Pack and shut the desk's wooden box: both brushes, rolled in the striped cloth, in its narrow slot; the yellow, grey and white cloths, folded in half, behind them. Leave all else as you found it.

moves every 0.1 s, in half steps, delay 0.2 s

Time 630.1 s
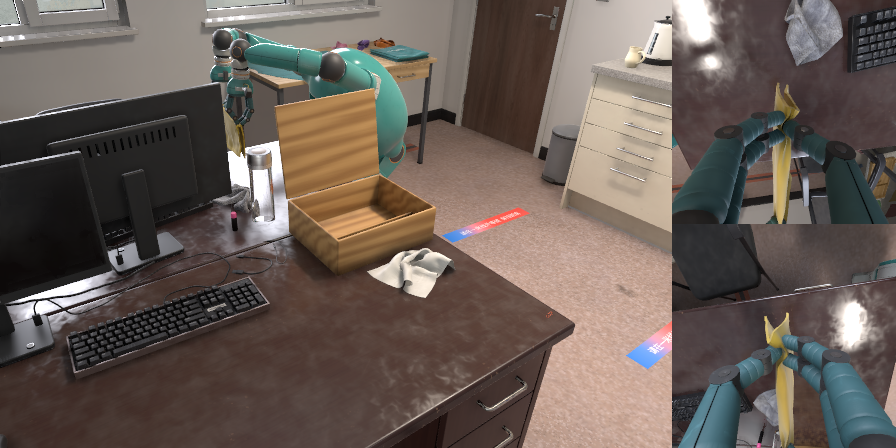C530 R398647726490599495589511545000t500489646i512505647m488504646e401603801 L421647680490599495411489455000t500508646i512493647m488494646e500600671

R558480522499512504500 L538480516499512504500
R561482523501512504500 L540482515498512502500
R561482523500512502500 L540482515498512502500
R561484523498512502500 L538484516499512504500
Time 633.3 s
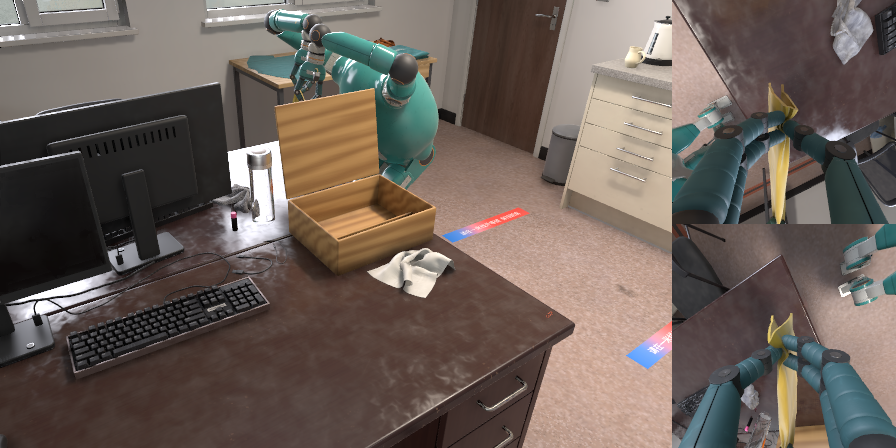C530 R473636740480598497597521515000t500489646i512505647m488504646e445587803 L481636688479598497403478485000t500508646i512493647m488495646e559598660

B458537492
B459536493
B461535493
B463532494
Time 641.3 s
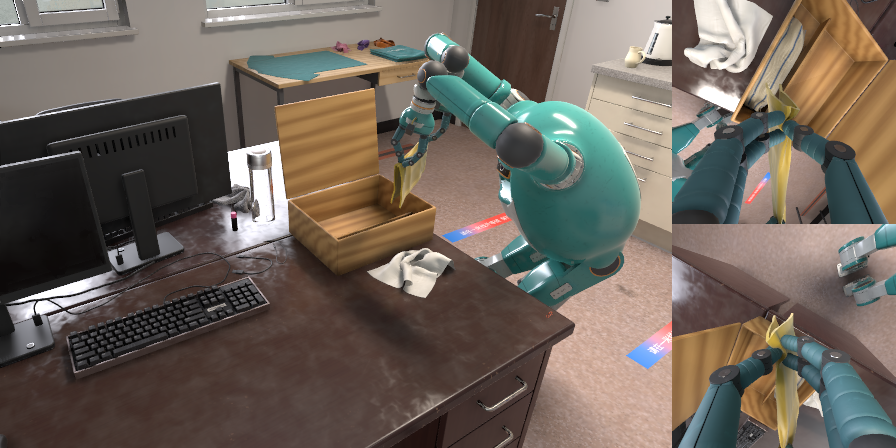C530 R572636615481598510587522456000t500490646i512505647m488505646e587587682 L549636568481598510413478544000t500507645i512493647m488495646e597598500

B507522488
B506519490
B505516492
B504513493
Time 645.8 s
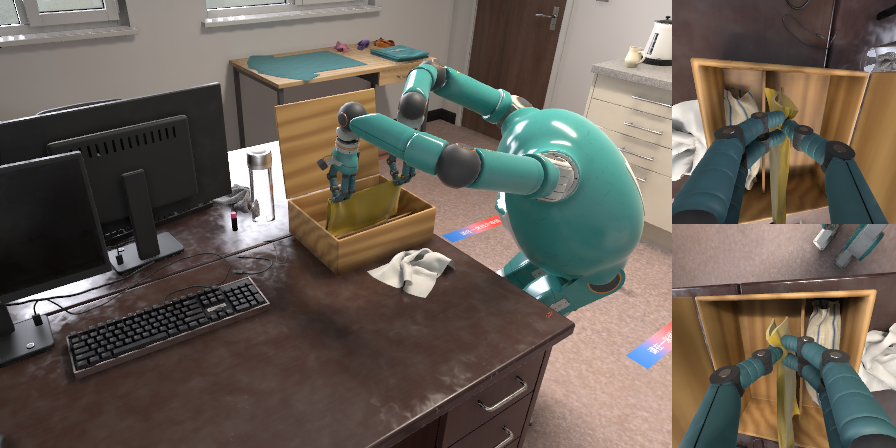C530 R548659586493598518554519418000t500490646i512505647m488505646e576600646 L505659558486598513446481582000t500507645i512493647m488495646e567610499

R502510500 L500510498
L500504500
hold
R500500500
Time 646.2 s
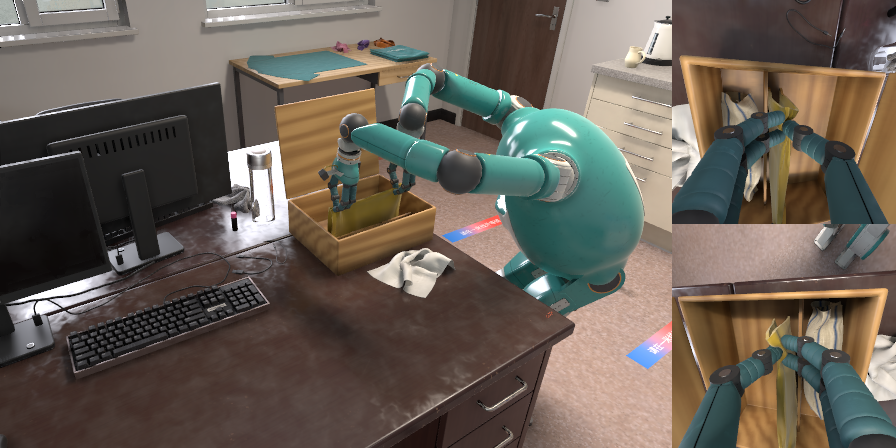C530 R549665586493598519555520419000t500490646i512505647m488505646e575602645 L505665557485598514446480582000t500507645i512493647m488495646e568612497

hold
hold
hold
hold
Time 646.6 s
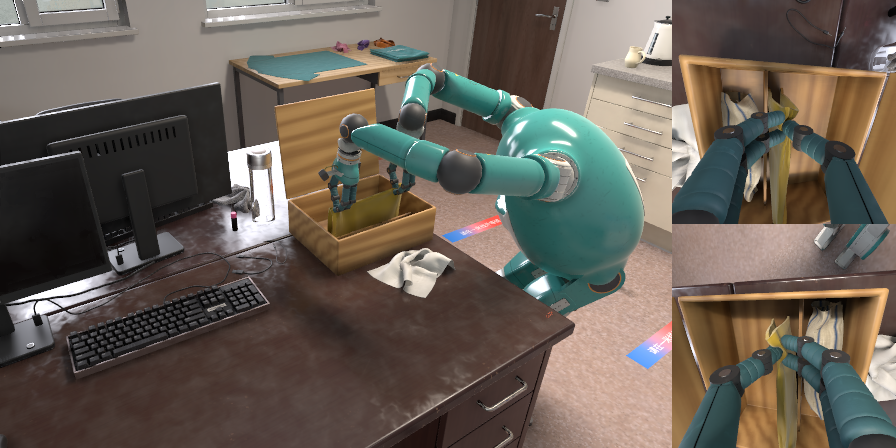C530 R549665586493598519555519419000t500490646i512505647m488505646e575602645 L505665557485598513446480582000t500507645i512493647m488495646e568612497

hold
hold
hold
hold
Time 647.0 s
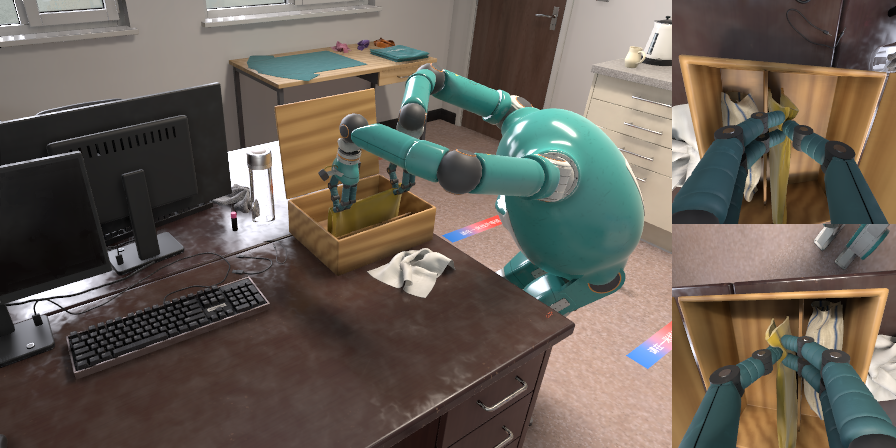C530 R549665586493598519555519419000t500490646i512505647m488505646e575602645 L505665557485598514446480582000t500507645i512493647m488495646e568612497

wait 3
R500506500 L498506500
R498512500 L498512500500500502500
R495518503502502502500 L497518503
R489520507504502501500 L494520508503500503500
R485520516506500501500 L488522517506500507500e494502508
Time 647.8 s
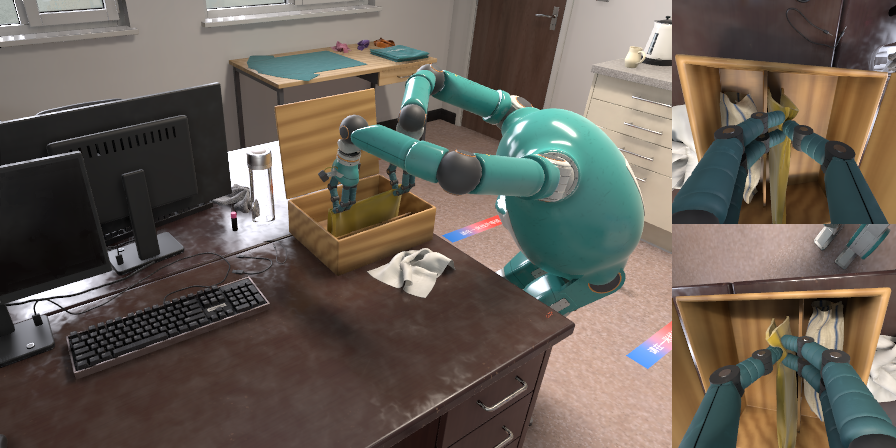C530 R548666586493598519555519419000t500490646i512505647m488505646e574603645 L505666557485598514446480582000t500507645i512493647m488495646e568613497

R483522524511500502500 L483520526506498509500
R482524529513502503500 L482520529507498511500
R483524526511502504500 L483524526509500510500
R483524524511502504500 L483526524508500508500
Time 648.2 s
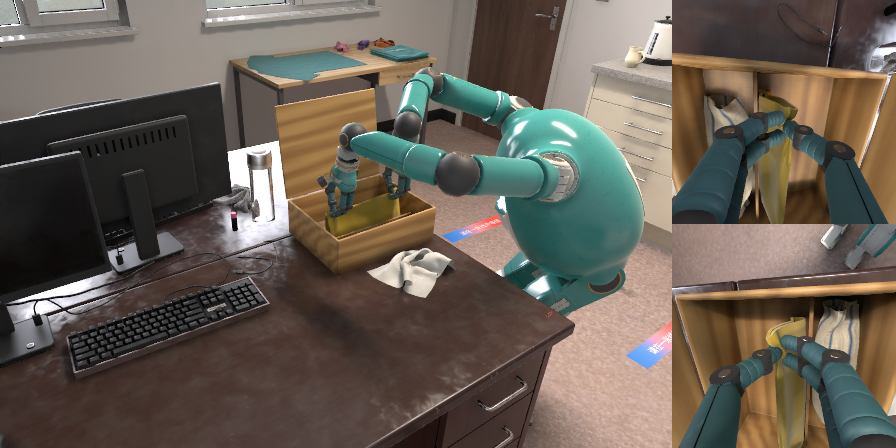C530 R545671589493597524554524419000t500490646i512505647m488504646e574605644 L503671561480597517446475581000t500507645i512493647m488495646e567614498

R483526524513500503500 L483526524506498509500
R485526524513500503500e499508494 L483526524507498511500
R485526524511502504500e499506494 L485528524509498510500
R483526524509502504500 L485526524508500508500
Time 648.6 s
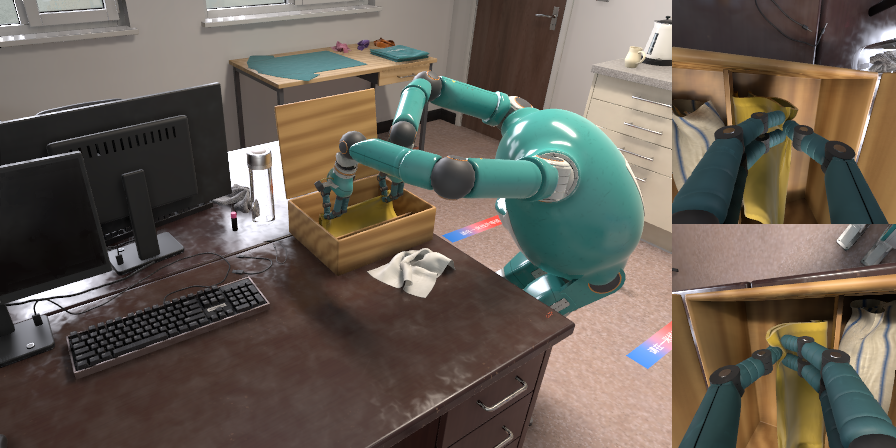C530 R541676595490594533552533421000t500490646i512505647m488504646e573608644 L499676567473594521448467579000t500507645i512493647m488495646e565617500

R483526524509502502500 L485526524506500507500
R485526524509502502500 L483526524506498507500
R485526524509500504500 L483526524506498509500
R486524522507500505500 L486524522506500507500
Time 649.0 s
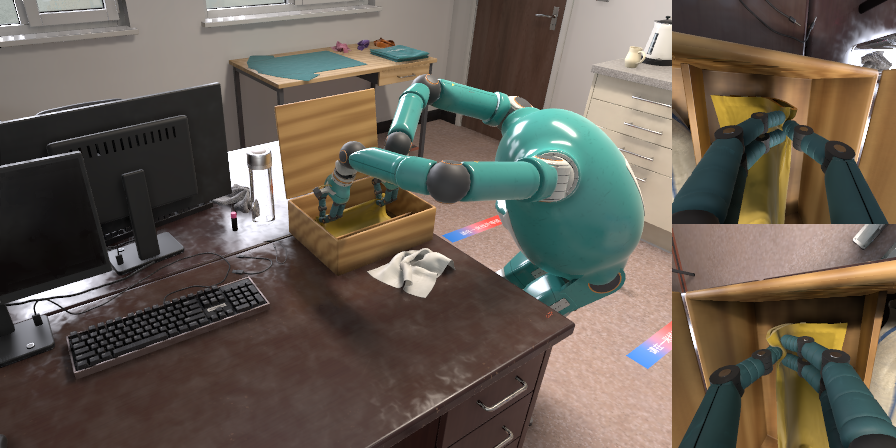C530 R538682601489591540551540424000t500490646i512505647m488504646e572610643 L495682572467591526449460576000t500507646i512493647m488495646e563620501

R488520517507500503500 L488518517505500505500
R491514512 L491514512
R494510510502502502500 L494510510503500503500
R497504505502502502500
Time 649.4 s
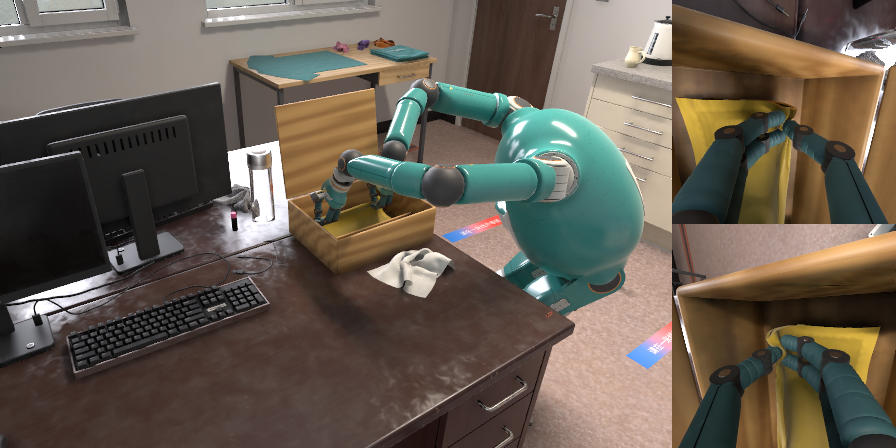C530 R535687605487588546549546426000t500490646i512504647m488504646e571613643 L492687577463588530451454574000t500507646i512493647m488495646e561623504

hold
hold
hold
hold
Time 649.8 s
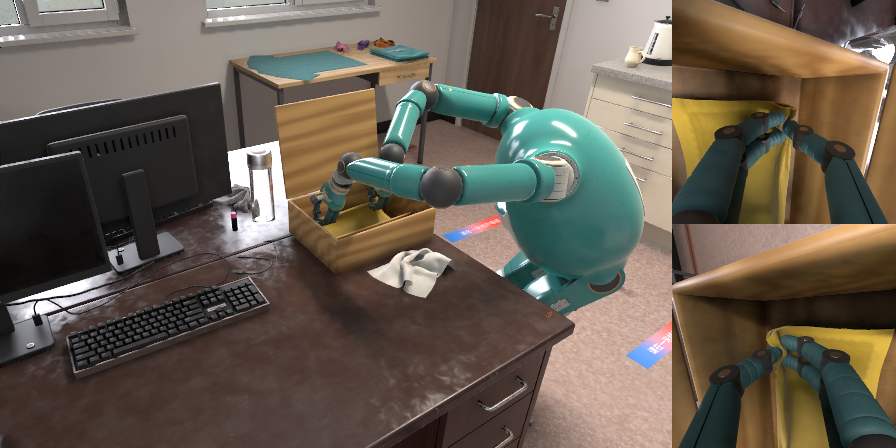C530 R534688607487587547549547426000t500490646i512504647m488504646e571614643 L491688578462587531452453574000t500507646i512493647m488495646e561624504

R500500502
R499502504 L498502502
R497506507 L495506505
R495508507502500502500 L494508508502500502500
R495506507 L495506507
R497506507 L495506507
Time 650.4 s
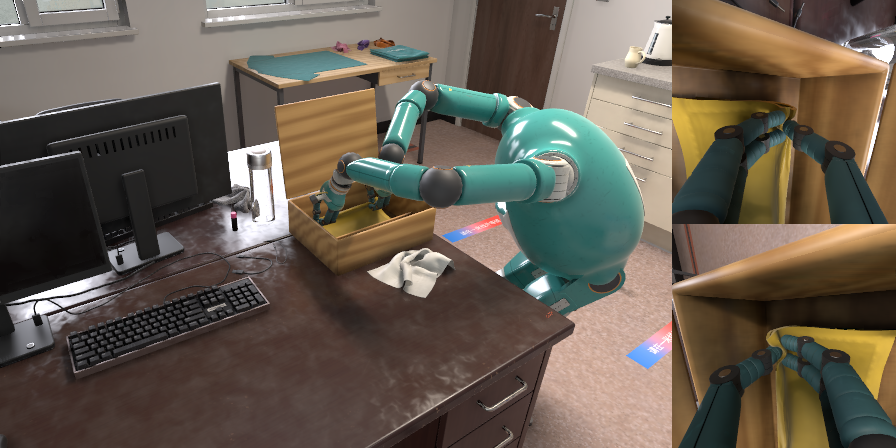C530 R533689607487587547549547426000t500490646i512504647m488504646e571615643 L491689579462587531452453574000t500507646i512493647m488495646e561625505

R495506507 L495506507
R495506507502500502500 L495506507500500502500
R495506507 L495506505
R495506507 L495508505502500502500
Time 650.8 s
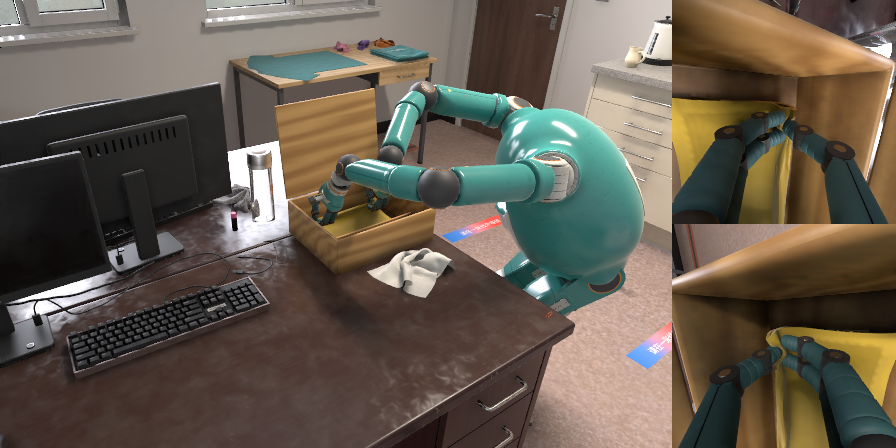C530 R532690609486587548548548427000t500490646i512504647m488504646e571615644 L490690581461587532452452573000t500507646i512493647m488495646e560626506

R495504507 L495506507i500515493
L497502505
hold
R500500500
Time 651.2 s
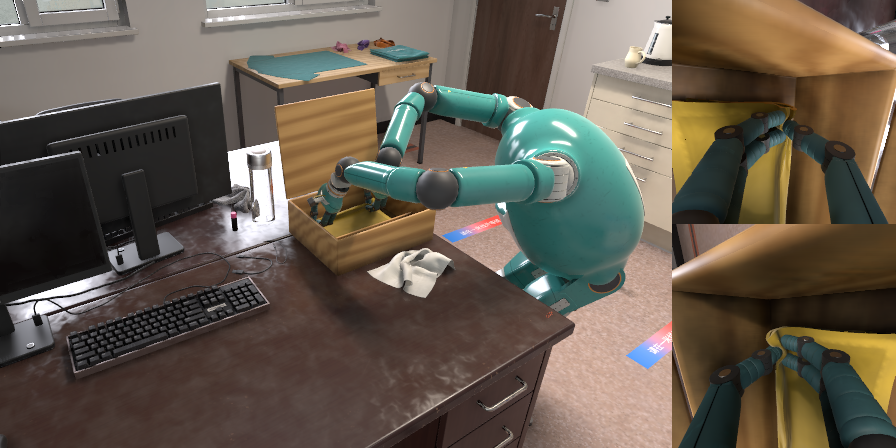C530 R531692610486586549548549427000t500490646i512504647m488504646e570616644 L489692582460586533452450573000t500507646i512493647m488495646e559627507

L498500500
hold
Rm500486493 L500500500
R502500500t500515493i500490495m500491495 L502500498t500487493i500511495m500509496
R503500497t500506497i500499498m500500498 L501498496t500496497i500503498m500501499
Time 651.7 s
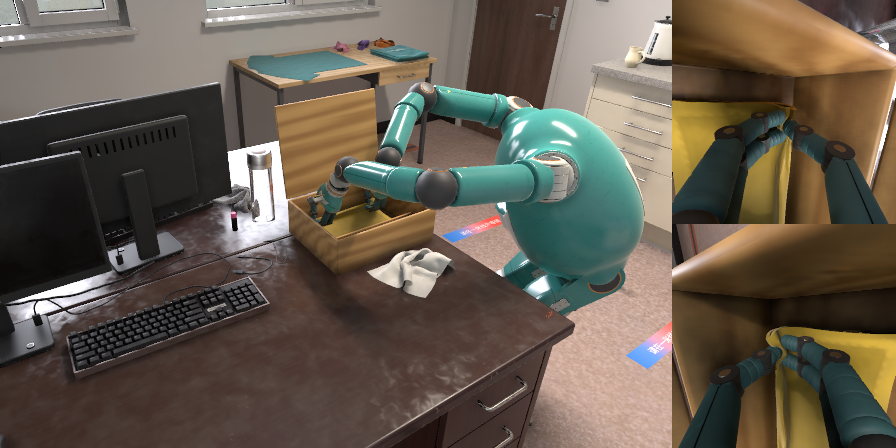C530 R531692611486586549548549427000t500490646i512504647m488504646e570616645 L488692582460586533452450573000t500507646i512493647m488495646e559627507

R503498495t500495500i500509500m500509500 L501498496t500507500i500493500m500491501
R503498495t500498500i500506500m500506501 L503498495t500504500i500496500m500494501
R503498497t500490500i500512500m500513501 Lt500512500i500488500m500487500
R503498497i500509500m500509501 L503500497t500508500i500492500m500492500
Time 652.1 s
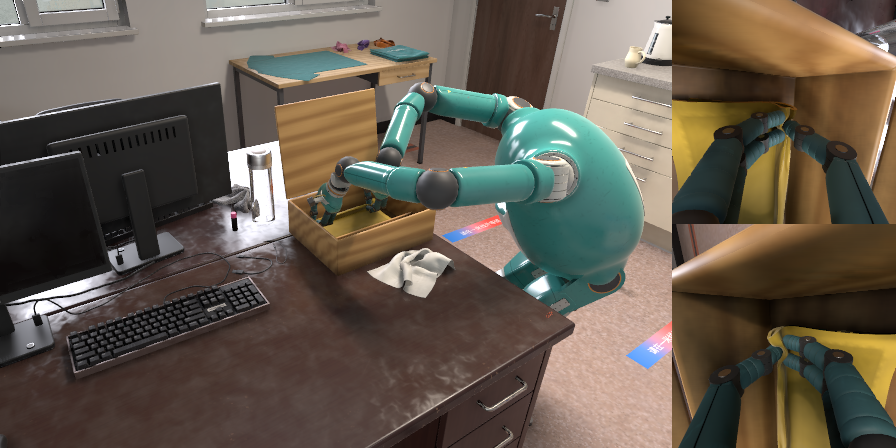C530 R532691610486586549548549427001t500489645i512508647m488507646e570616644 L489691582460586533452450573000t500509645i512492646m488493646e559627507

Rt500495500i500506500m500506500
R500500498
L500500500
hold
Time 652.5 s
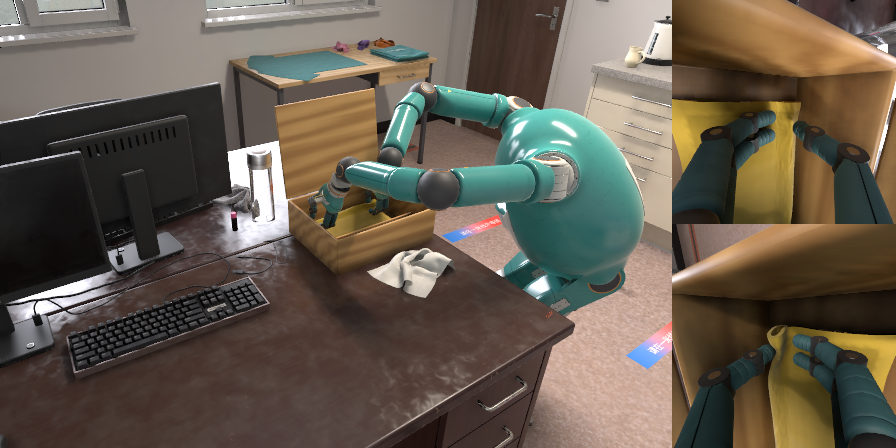C530 R532691610486586549548549427021t500481645i512518647m488518647e570616644 L489691581460586533453450573020t500519645i512483646m488482647e560627506

hold
R502494500e503488497 L500492500
R502484498 L502484498
R503474493 L505474493
R506468492 L506468490
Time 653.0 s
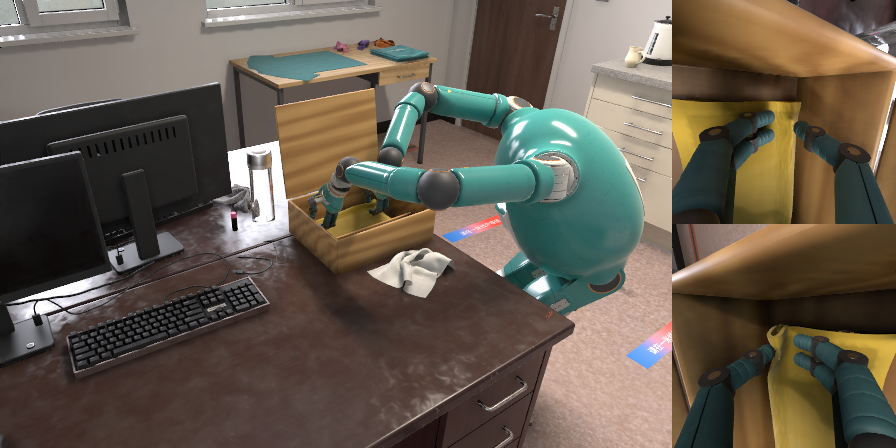C530 R532691609486586549548549427020t500481646i512518647m488518647e571615643 L489691581460586533452450573021t500519645i512482646m488482647e560626506

R508458488498498500500 L508458488499500496500
R509452486494498499500 L509452486496500493500
R511452485491498498500 L511450483494502491500
R512452483489498498500 L512454483494502491500
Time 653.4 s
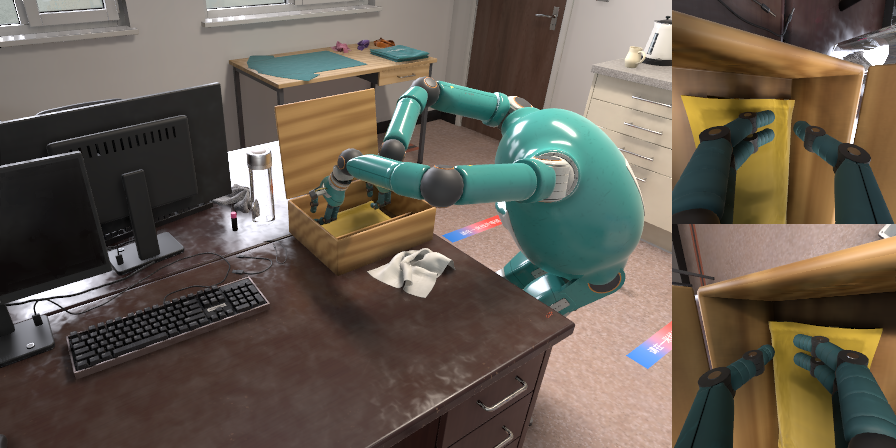C530 R533684607485586548548549427020t500481646i512518647m488518647e572611643 L491684579461586532452451573021t500519645i512482646m488482647e561623504

R514454480489498498500 L512454481494502491500
R514454480489498498500e511470504 L514454478494502491500e508472498
R514454480489498496500 L514454478493502489500
R516454478487498497500 L514454478491502488500
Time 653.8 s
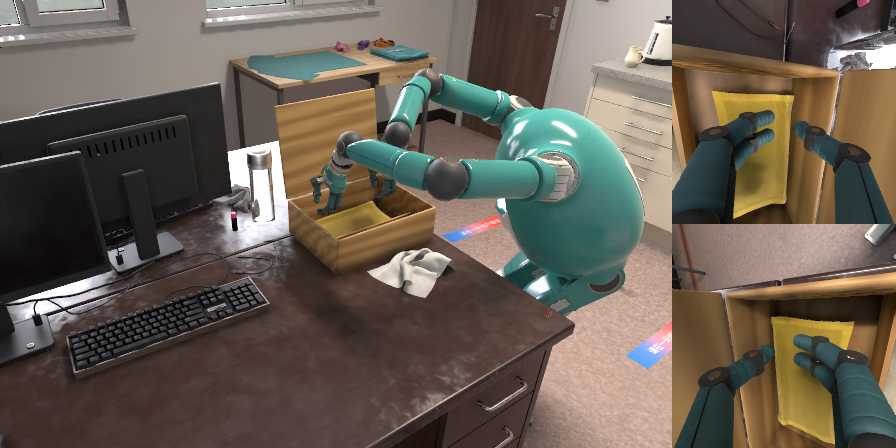C530 R536673603485590541550543425020t500481646i512518647m488518647e573605646 L493673575467590529450457575021t500519645i512482646m488482647e563618503

R516456478485500495500 L514454478491502488500
R514458478485500495500 L514458478491502488500
R514462480487498497500 L512464479491502490500
R512468483489498498500 L511468483493502489500
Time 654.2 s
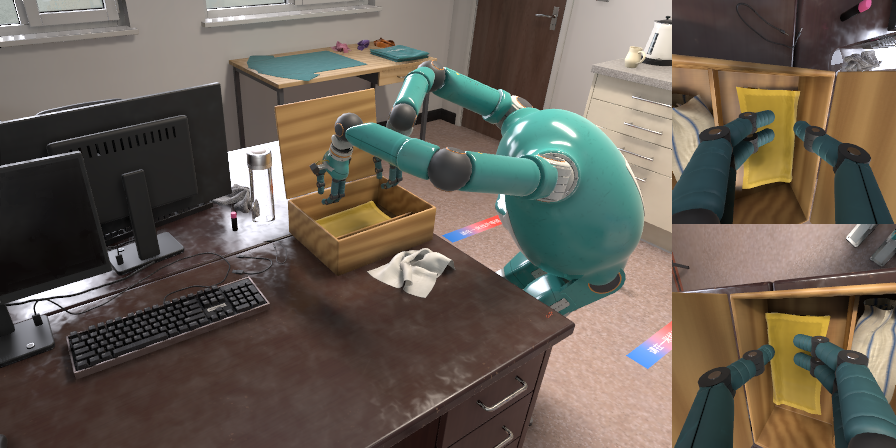C530 R540663598487594532552534421020t500481646i512518647m488518647e575600648 L497663570476594524448466578021t500519645i512482646m488482647e564613503

R509476486491500498500 L509476486496500493500
R506484490494500499500 L506484490497500495500
hold
hold
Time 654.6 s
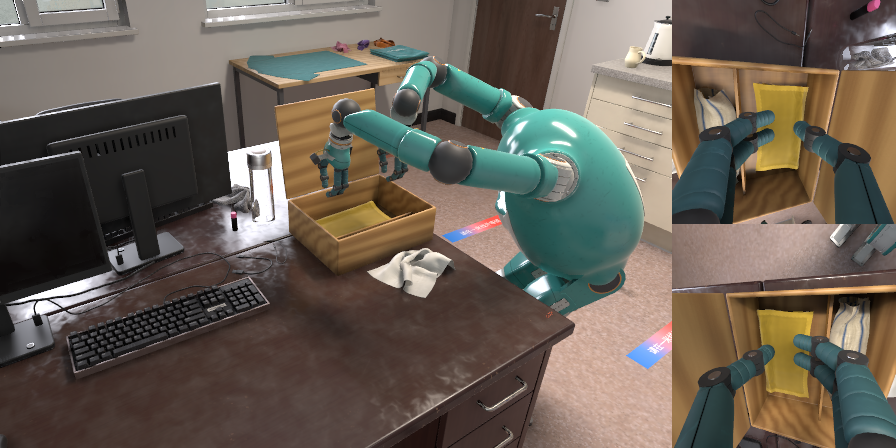C530 R542656594489597523553526419020t500481646i512518647m488518647e577598649 L499656566483596520447474580021t500519645i512482646m488482647e564610505

L500500500
hold
R500500500 L502500500
R504496501500496498500 L508498498500498500500
R511494504498494498500 L518494496498494500500
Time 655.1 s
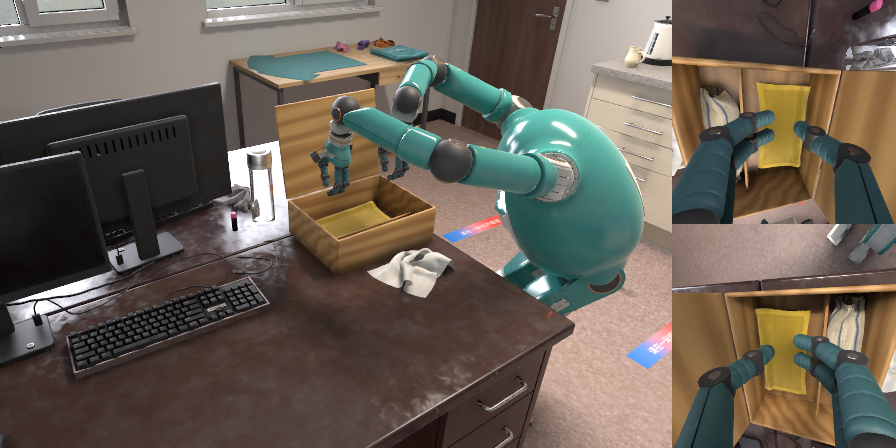C530 R543655594488597522553525419020t500481646i512518647m488518647e577597650 L500655565484597519446475581021t500519645i512482646m488482647e564609505

R518490508498490500500e507484521 L529490493498490500500
R525486513496486501500t500499500m500501500 L539486493498488500500t500501500i500499500m500499500
R532482513496484501500 L551482490498484498500
R534480515496482501500i500501500 L557480491498482498500t500501500m500499500
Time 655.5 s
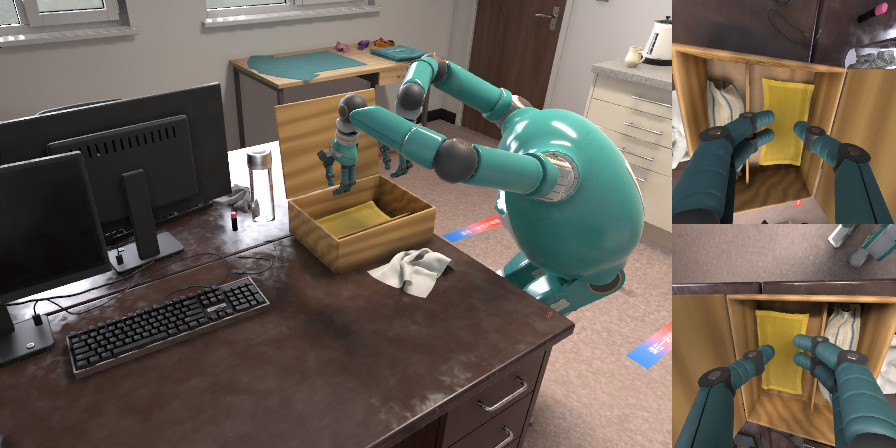C530 R545653595487597520558524422020t500481646i512518647m488518647e577596652 L505653564483597517442476578021t500519645i512482646m488482647e566608503

R537478516494480501500t500499500 L559480491498480498500m500499500
R537480516494480499500t500499500i500502500m500501500 L559480489496480499500t500501500i500499500m500499500e526478478
R537480516496480499500t500499500i500501500 L559480489495480497500
R537480516496480501500t500499500i500501500m500501500 L559478491497480497500t500501500i500499500m500499500
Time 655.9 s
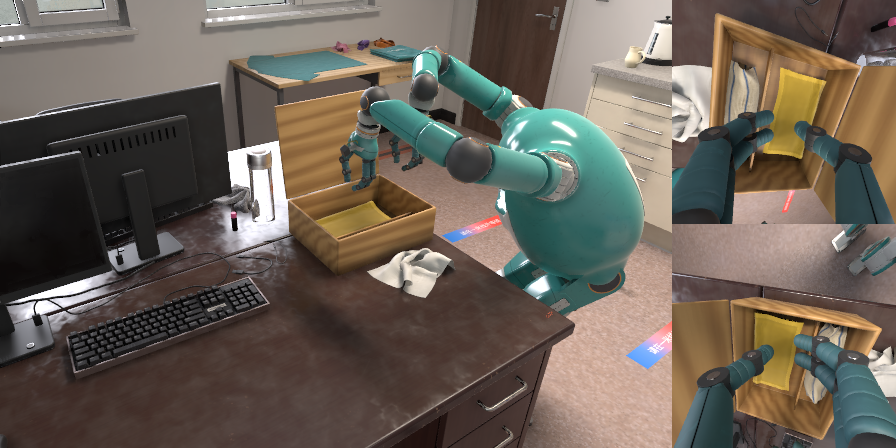C530 R553649598483598514569522431022t500480646i512519647m488519647e579592661 L517649562481597512431478569023t500520645i512481646m488481647e572605496

R537480516494480501500t500499500 L561480488498482498500i500499500
R535480517494480499500t500499500i500501500m500501500e517488537 L559480489496482499500t500501500i500499500m500499500
R532482513496482499500 L551482490496482499500
R527484510496486501500 L543484492498486498500
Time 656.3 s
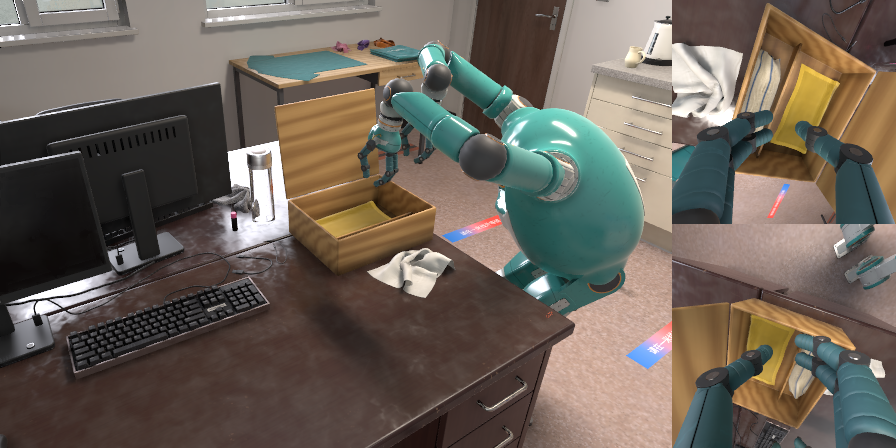C530 R561645602481598507579520441025t500479646i512520647m488520647e582590670 L530644559480598507422480559025t500521645i512480646m488480647e577601491

R518488508498490500500 L534490494500490498500
R514492507498492498500 L522494497500492498500
L510496498
hold
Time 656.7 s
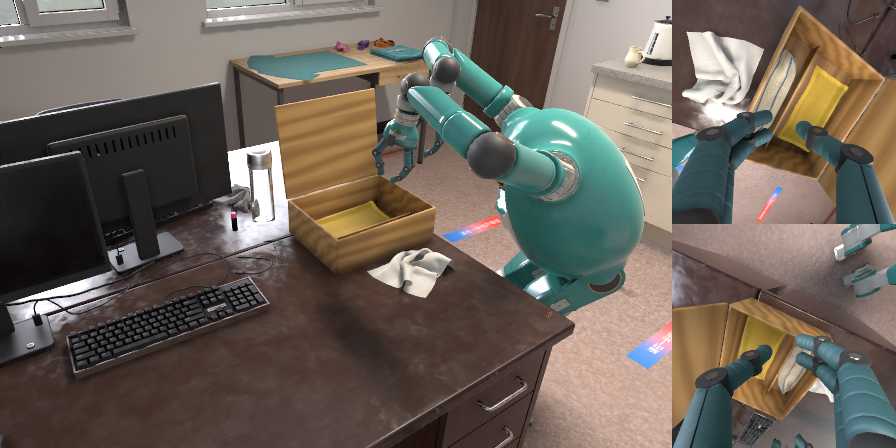C530 R566641604480598503584519449026t500478646i512521647m488521647e585588675 L539641558480598503416481551026t500522645i512479646m488479647e580599489

L500500500
hold
hold
B499498501
B499495503
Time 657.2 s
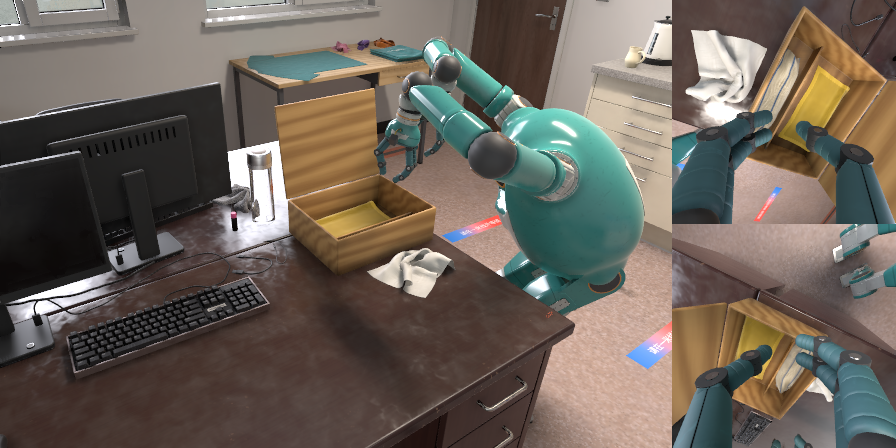C530 R567641604481598502585518450026t500478646i512521647m488521647e585589676 L540641558480598503415481550026t500522645i512479646m488479647e581599489

B498491505
B497487506
B495484508
B495481510
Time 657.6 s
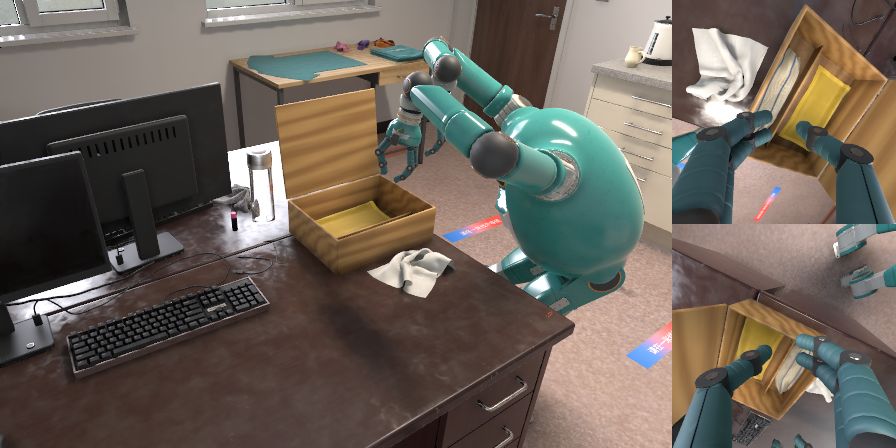C530 R568641605481598502585518450026t500478646i512521647m488521647e585589678 L541641558480598503415481549026t500522645i512479646m488479647e582599490

B494478511
B493475512
B493472514
B492470516
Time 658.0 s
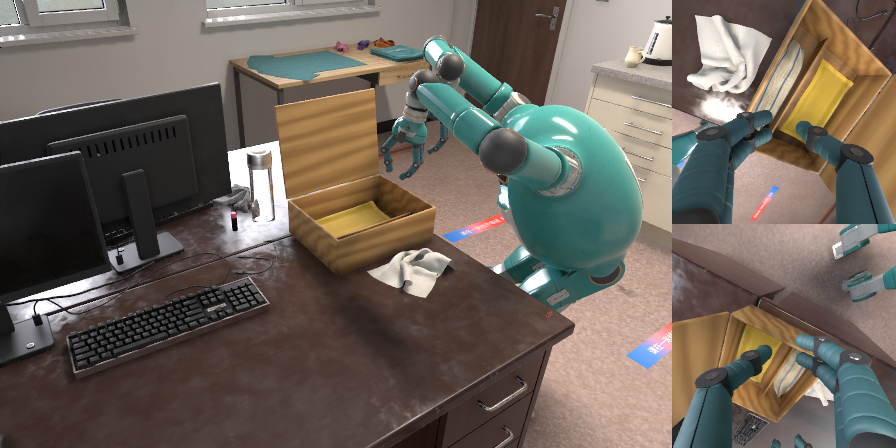C530 R571641610481598501586518453026t500478646i512521647m488521647e586589683 L545641563480598502414481547026t500522645i512479646m488479647e589599496

B492468517
B491466517
B491464518
B490463519
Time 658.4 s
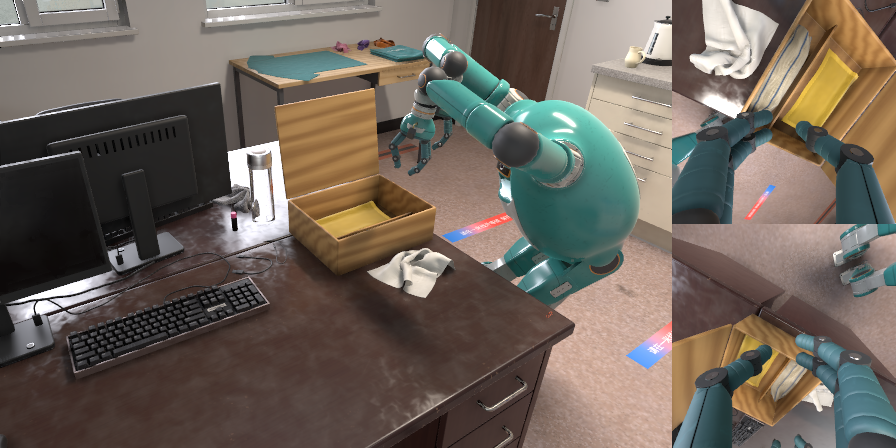C530 R575641618481598501589518457026t500478646i512521647m488521647e587589692 L552641570480598501412481543026t500522645i512479646m488479647e598599505

B490462519
B490462519
B491462520
B491462520
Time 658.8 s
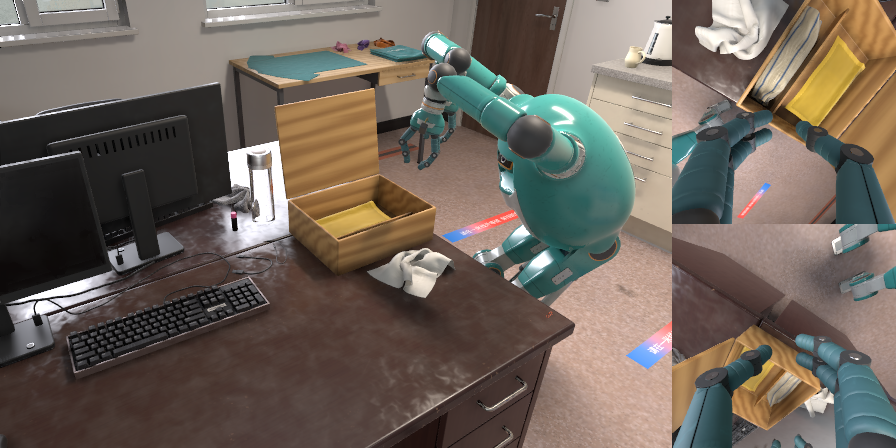C530 R580641629481598499591518462026t500478646i512521647m488521647e588589703 L560641579480598500409481538026t500522645i512479646m488479647e610599517

B490462519
B490463518
B491465518
B492467518
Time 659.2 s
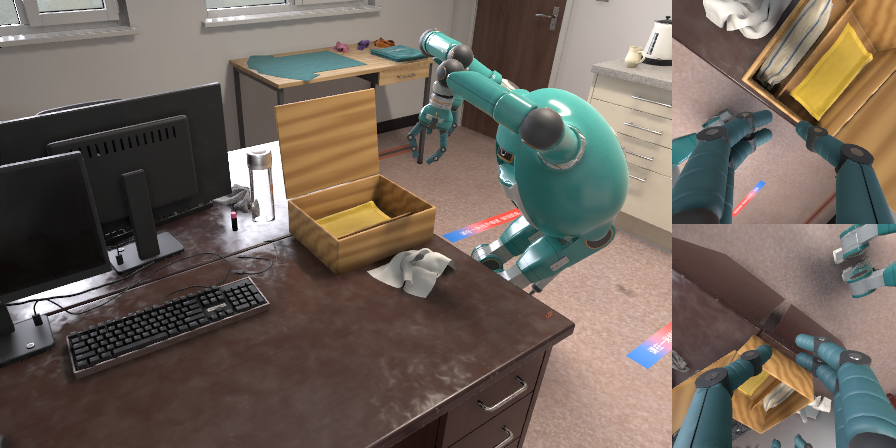C530 R584641640481598498593518468026t500478646i512521647m488521647e587589714 L567641589480598499407481532026t500522645i512479646m488479647e621599530

B492468516
B492470515
B493473514
B493476513
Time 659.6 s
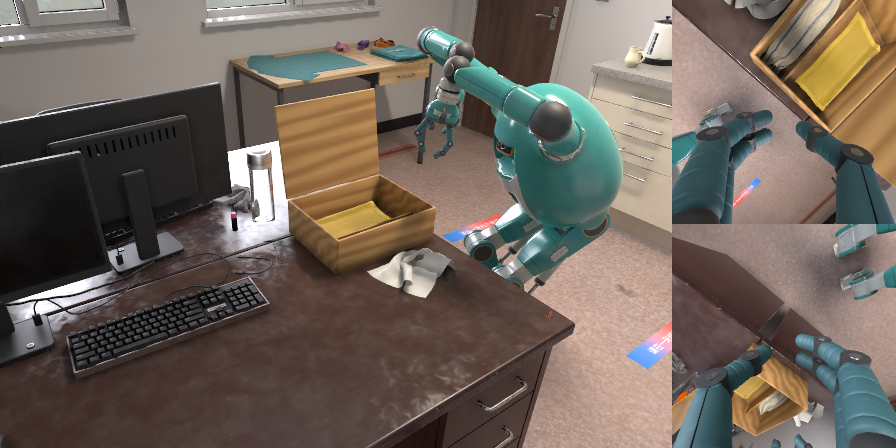C530 R587641650481598497595518473026t500478646i512521647m488521647e587589725 L573641598480598498406481527026t500522645i512479646m488479647e630599542

B494478511
B495481509
B496485508
B497488506
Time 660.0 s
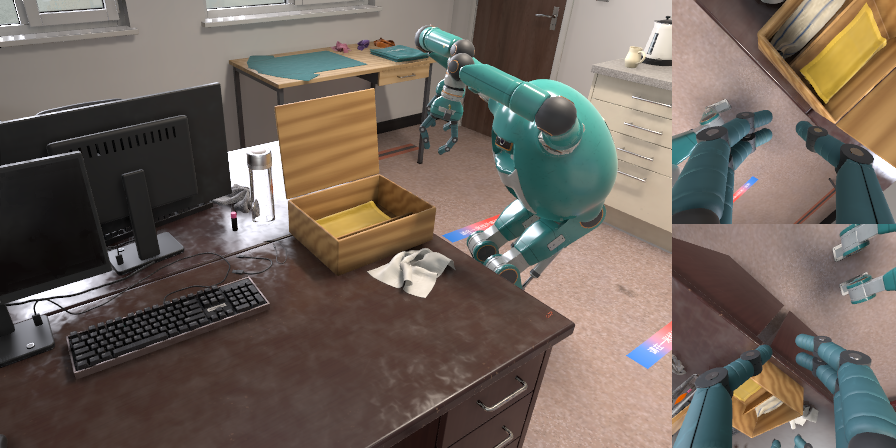C530 R590641658481598496596518477026t500478646i512521647m488521647e586589732 L577641605480598497405481523026t500522645i512479646m488479647e636599551

B498492504
B499496502
hold
B500498501
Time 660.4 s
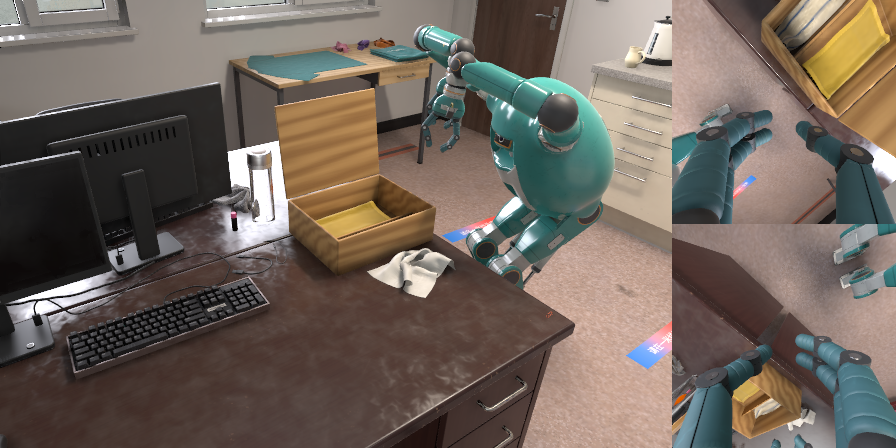C530 R591641662481598496596518478026t500478646i512521647m488521647e585589736 L579641609480598497404481522026t500522645i512479646m488479647e639599556

B501495502
B502492503
B503489504
B504486505
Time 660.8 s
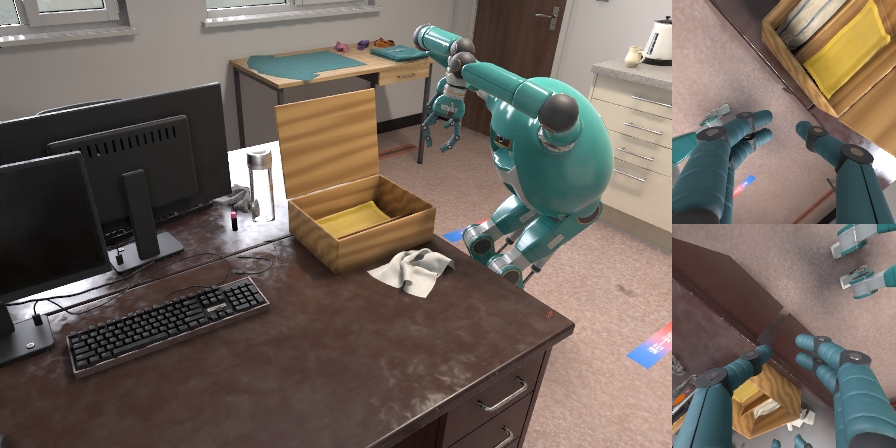C530 R590641662481598496596518479026t500478646i512521647m488521647e585589736 L579641609480598497404481521026t500522645i512479646m488479647e639599557

B504484506
B505482506
B506480507
B506477508
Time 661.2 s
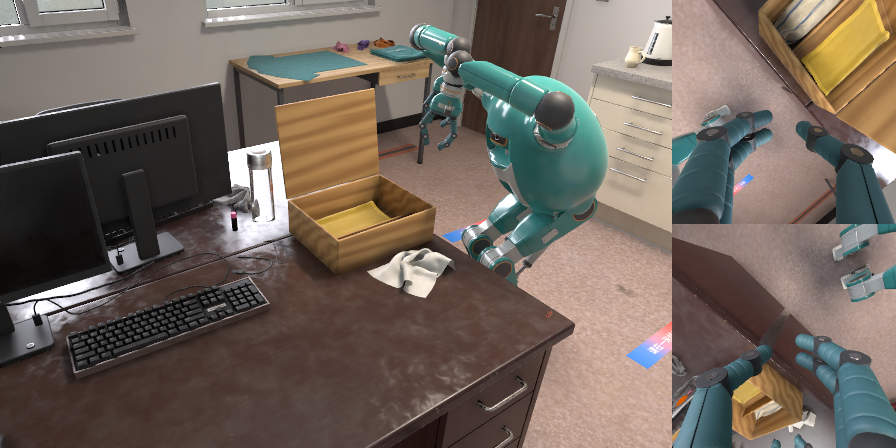C530 R588641666481598496596518480026t500478646i512521647m488521647e581589740 L578641613480598496404481520026t500522645i512479646m488479647e639599562

B507475509
B508473510
B508471511
B509469512
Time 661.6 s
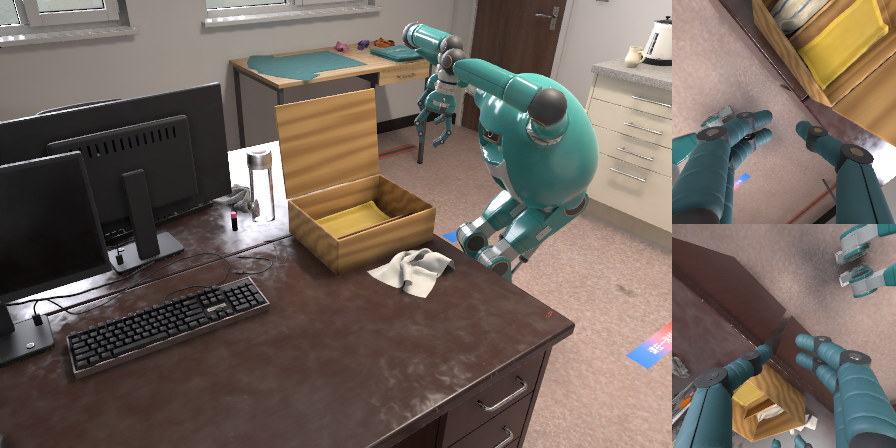C530 R584641673481598495597518483026t500478646i512521647m488521647e575589747 L575641620480598496403481517026t500522645i512479646m488479647e637599570

B509467512
B509466512
B510465513
B511464513
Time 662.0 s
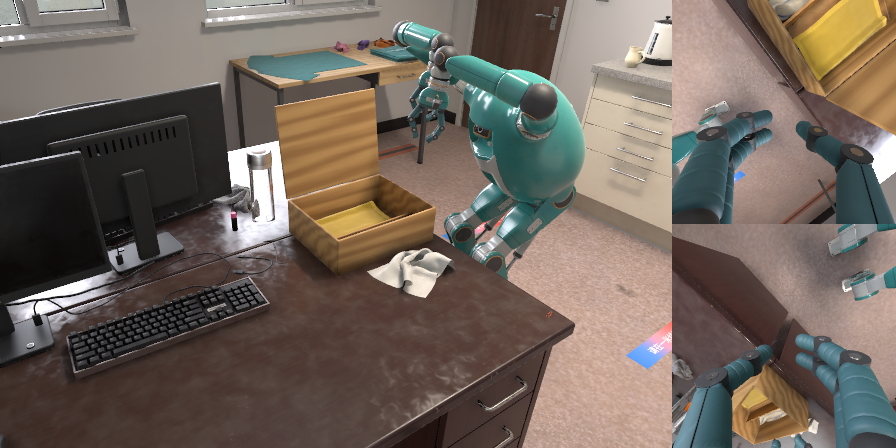C530 R578641682481598495597518486026t500478646i512521647m488521647e567589756 L571641628481598495403481514026t500522645i512479646m488479647e635599581

B511462514
B511462514
B511462514
B511461514
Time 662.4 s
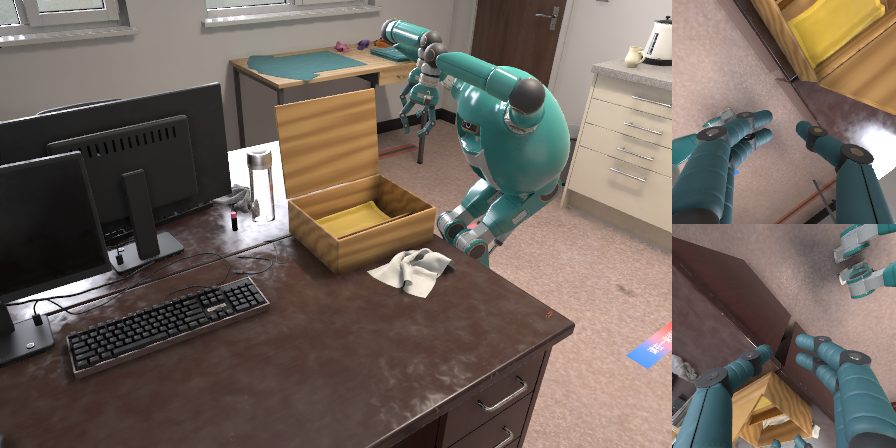C530 R570641692482598494598518490026t500478646i512521647m488521647e556589765 L565641639481598494402481510026t500522645i512479646m488479647e631599594

B511461514
B511461514
B511461514
B511462514
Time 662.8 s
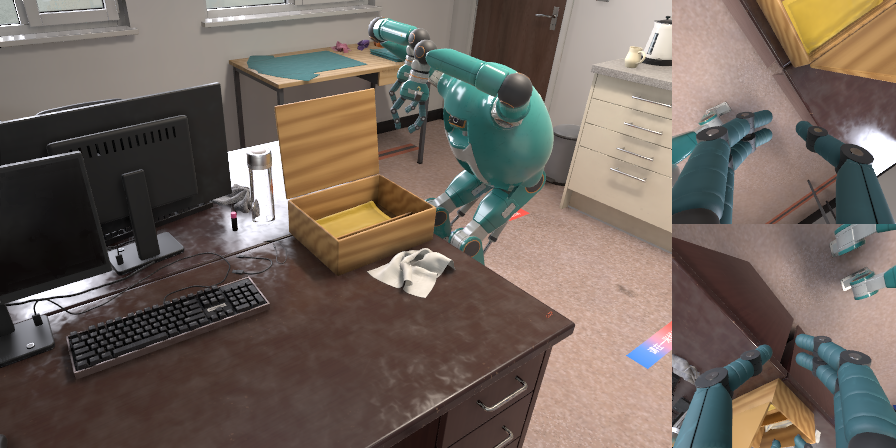C530 R562641703482598493598518494026t500478646i512521647m488521647e545589776 L559641649481598493402481506026t500522645i512479646m488479647e627599607

B510463514
B510463513
B510464513
B510465513
